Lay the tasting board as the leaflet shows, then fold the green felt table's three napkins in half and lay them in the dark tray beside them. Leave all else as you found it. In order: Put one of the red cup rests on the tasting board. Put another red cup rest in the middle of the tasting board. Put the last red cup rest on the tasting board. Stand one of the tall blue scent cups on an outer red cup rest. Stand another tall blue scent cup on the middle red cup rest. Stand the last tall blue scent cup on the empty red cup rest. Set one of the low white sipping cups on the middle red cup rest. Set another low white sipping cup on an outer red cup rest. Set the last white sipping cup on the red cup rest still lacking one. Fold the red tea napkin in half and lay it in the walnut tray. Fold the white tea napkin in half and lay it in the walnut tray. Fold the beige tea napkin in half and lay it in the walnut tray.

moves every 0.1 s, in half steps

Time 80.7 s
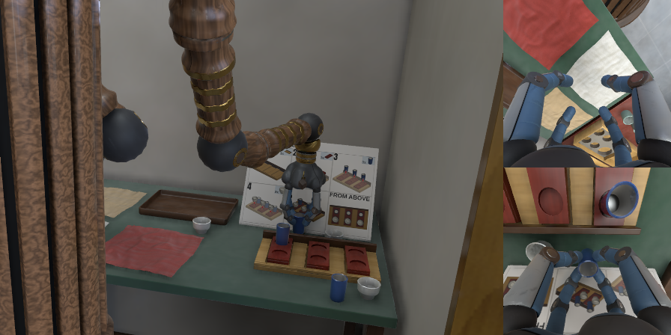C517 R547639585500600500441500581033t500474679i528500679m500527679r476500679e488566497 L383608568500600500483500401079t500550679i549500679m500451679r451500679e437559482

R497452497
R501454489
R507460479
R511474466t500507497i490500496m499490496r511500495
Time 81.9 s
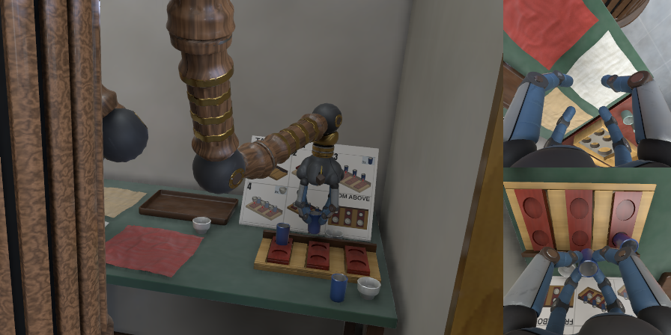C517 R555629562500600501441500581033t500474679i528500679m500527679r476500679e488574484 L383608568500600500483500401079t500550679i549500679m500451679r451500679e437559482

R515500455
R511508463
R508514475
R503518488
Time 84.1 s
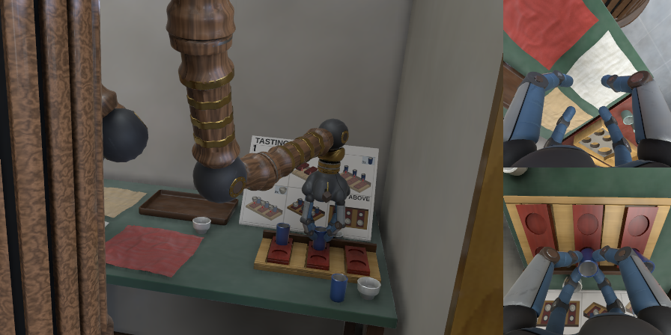C517 R558638555500600500441500581033t500474679i528499679m500527679r476500679e489576478 L383608568500600500483500401079t500550679i549500679m500451679r451500679e437559482

R496506498
R499506498
hold
R497498500t500507497i490500495m499491496r510500495
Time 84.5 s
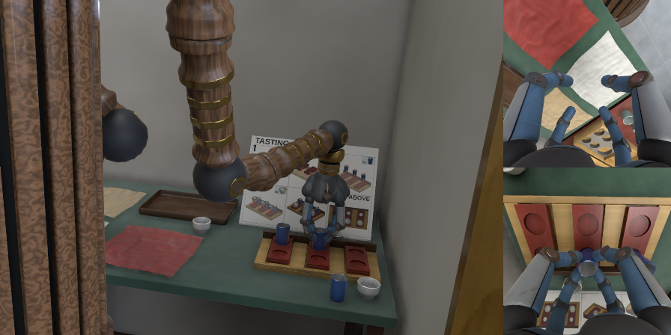C517 R558639555500600500441499581033t500474679i528499679m500527679r476500679e489576478 L383608568500600500483500401079t500550679i549500679m500451679r451500679e437559482

hold
R499498498
hold
R497498497
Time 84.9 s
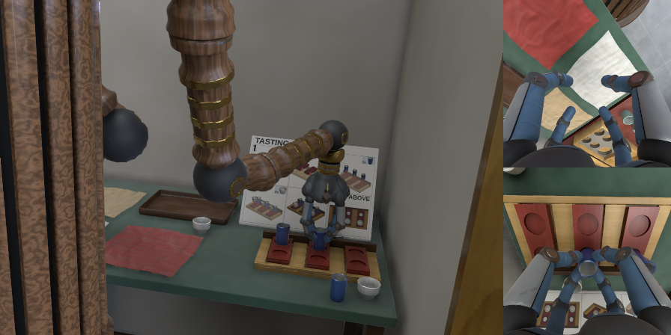C517 R558639555500600500441499581033t500474679i528499678m500527679r476500679e489577477 L383608568500600500483500401079t500550679i549500679m500451679r451500679e437559482

hold
Rt500504498i495500498m500495498r505500497
Rt500499500i500499500m501500500r501500500
Ri501500500m500501500r499500500
Rt500498500i502500500m500502500r499500500
Rt500498500i502500500m500502500r498500500
Rt500497500i503500500m500503500r497500500
Rt500492500i508500500m500508500r489500500
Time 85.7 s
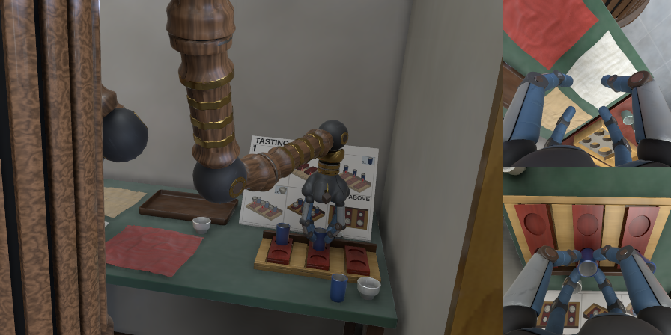C517 R558639555500600500441500581039t500471679i531499679m500530679r473500679e489577477 L383608568500600500483500401079t500550679i549500679m500451679r451500679e437559482

Rt500489500i511500500m500511500r487500500
Ri508501500m500508500
Ri503501500
hold
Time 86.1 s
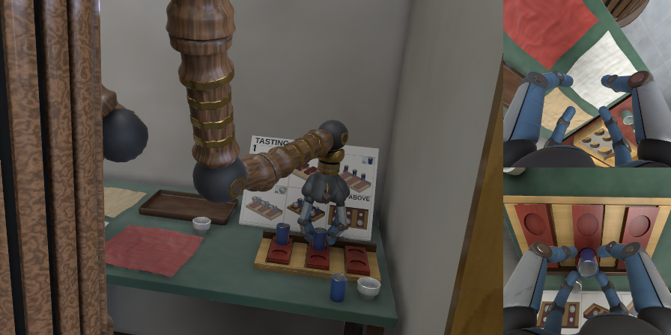C517 R558639555500600500441500581060t500460679i540500678m500539679r461500679e489577477 L383608568500600500483500401079t500550679i549500679m500451679r451500679e437559482

Rr499500499
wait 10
R497490500
R497480500
R499466498
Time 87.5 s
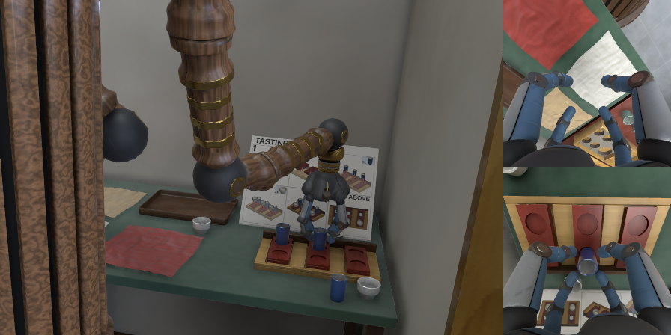C517 R558637555500600500441499581060t500460679i539500678m500539679r460500678e488576478 L383608568500600500483500401079t500550679i549500679m500451679r451500679e437559482

R499458496499500498500
R499454486
R499458470
R501474453
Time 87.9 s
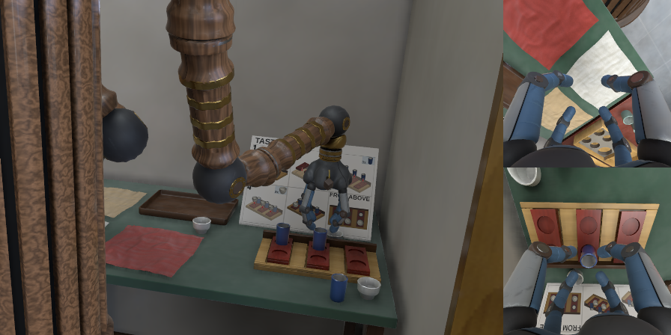C517 R558628552501600500441500581060t500460679i539500678m500539679r460500678e488577476 L383608568500600500483500401079t500550679i549500679m500451679r451500679e437559482

R502490442
R503500436
R503502436
R501502438
